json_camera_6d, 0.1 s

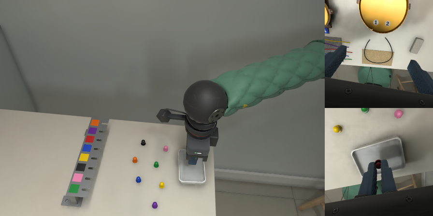R 78 126 734, -4 67 74, 9 -74 67, 9. L -75 273 331, -4 67 74, 22 -72 66, 110. Camera 681, 4 -67 -74
{"right": {"position": [0.078, 0.126, 0.734], "rotation": [-0.995, -0.091, 0.029, 0.087, -0.739, 0.668], "gripper": 0.009}, "left": {"position": [-0.075, 0.273, 0.331], "rotation": [-0.975, -0.184, 0.120, 0.217, -0.719, 0.660], "gripper": 0.110}}

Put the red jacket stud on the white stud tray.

{"right": {"position": [0.080, 0.127, 0.735], "rotation": [-0.996, -0.089, 0.032, 0.088, -0.739, 0.668], "gripper": 0.007}, "left": {"position": [-0.075, 0.274, 0.331], "rotation": [-0.975, -0.185, 0.120, 0.217, -0.720, 0.659], "gripper": 0.110}}
